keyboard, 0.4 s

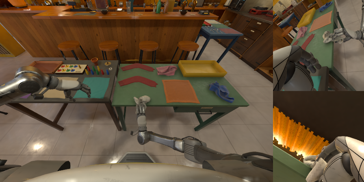R 18 669 381, -9 12 99, -1 -99 12, 25, tips 16 32 133, 25 72 134, 6 75 135, -11 73 132. L -341 458 330, 0 100 0, -87 0 -50, 69, tips 12 -8 134, 25 -94 135, 7 -93 135, -11 -94 131. Base. Head 0 50. Camera 1458, 0 77 64, 100 0 0

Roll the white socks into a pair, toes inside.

R> a1 r5 s2 k2 x13 thumb 1 8 -2 index 0 -6 -1 middle 0 -5 -1 ring 0 -4 0
